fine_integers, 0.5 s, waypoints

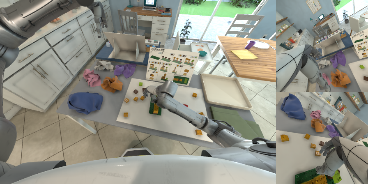R 513 -112 114, -1 1 -100, 82 57 0, 47, tips 13 19 134, 26 82 135, 7 82 135, -11 43 71. L 688 140 515, 0 0 -100, -100 0 0, 104, tips 9 10 133, 25 -112 135, 6 -113 135, -11 -113 131. Base. Camera 129 -5 724, 59 -4 -80, -6 -100 0
51273,-11153,11430,-14558,-27704,-28,4657,1342,1899,13372,2563,8182,13514,652,8170,13511,-1051,4342,7086,68796,14044,51526,22216,-22204,-51,10370,876,996,13307,2488,-11245,13485,649,-11258,13531,-1132,-11326,13128,0,0,0

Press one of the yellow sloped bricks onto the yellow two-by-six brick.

55044,-5209,8875,-23396,-20916,-13,4724,1365,1955,13375,2549,8145,13511,679,8146,13512,-1054,4338,7063,68813,14037,51501,22217,-22202,-55,10370,876,996,13307,2488,-11245,13485,649,-11258,13531,-1133,-11326,13128,5,34,8
